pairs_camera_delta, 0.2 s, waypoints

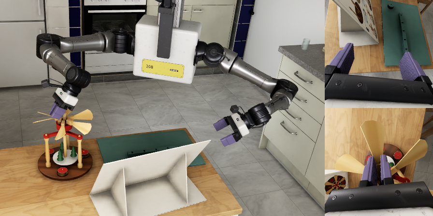R -419 25 1587, -54 83 11, -56 -45 69, 11. L 239 106 1649, -87 47 13, -17 -54 82, 94. Base. Camera 1101, 9 -86 -50

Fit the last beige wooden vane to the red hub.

R: position x=-1 y=+6 z=+3 rotation rx=-0.2 ry=+0.3 rz=+0.2 grip=-5 | L: position x=-1 y=+0 z=+0 | base forward=+0 left=+0 turn_left=+0.0
